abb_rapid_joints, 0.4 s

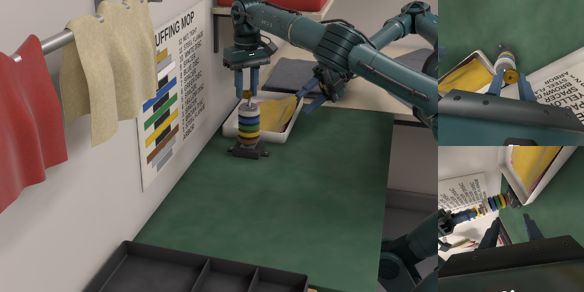R joints 104 69 -115 133 -135 21 -44, 448 -122 113, 59 66 -46, -31 -35 -89, 50. L joints 114 -2 -114 43 124 -92 -6, 576 21 182, 0 0 -100, 72 70 0, 30. Torso joints 276. Base. Camera 229 1330 700, 28 -85 -44, -95 -30 -1
T_ROB_R: MoveAbsJ [104.4,69.2,-115.5,133.1,-134.8,20.9,-44.5], vmax, fine, tool0;
T_ROB_R: g_MoveTo 50.3;
T_ROB_L: MoveAbsJ [113.9,-1.9,-114.1,42.6,124.0,-92.1,-5.8], vmax, fine, tool0;
T_ROB_L: g_MoveTo 30.4;
Set_torso [275.6];
Set_base [0.0,0.0,0.0];

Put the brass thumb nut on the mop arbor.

T_ROB_R: MoveAbsJ [104.5,69.2,-115.5,133.1,-134.7,20.9,-44.6], vmax, fine, tool0;
T_ROB_L: MoveAbsJ [114.6,-2.9,-116.3,42.1,126.3,-91.6,11.3], vmax, fine, tool0;
T_ROB_L: g_MoveTo 24.8;
Set_base [-0.1,-0.2,0.0];
